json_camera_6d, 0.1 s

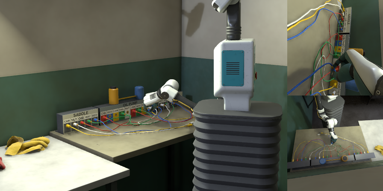R 33 85 2289, -6 58 81, -99 3 -10, 1, tips 14 36 124, 16 60 126, 7 44 63, -10 43 56, -22 42 51. Base. Camera 1442, -1 -98 -20
{"arm": {"position": [0.033, 0.085, 2.289], "rotation": [0.082, 0.814, -0.575, -0.995, 0.031, -0.099], "gripper": 0.001, "thumb": [0.014, 0.036, 0.124], "index": [0.016, 0.060, 0.126], "middle": [0.007, 0.044, 0.063], "ring": [-0.010, 0.043, 0.056], "little": [-0.022, 0.042, 0.051]}, "base": [0.000, 0.000, 0.000]}

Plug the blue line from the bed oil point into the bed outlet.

{"arm": {"position": [-0.017, 0.090, 2.277], "rotation": [0.195, 0.807, -0.557, -0.966, 0.061, -0.250], "gripper": 0.000, "thumb": [0.016, 0.048, 0.120], "index": [0.017, 0.049, 0.122], "middle": [0.007, 0.044, 0.064], "ring": [-0.010, 0.043, 0.056], "little": [-0.022, 0.042, 0.051]}, "base": [0.000, 0.000, 0.000]}
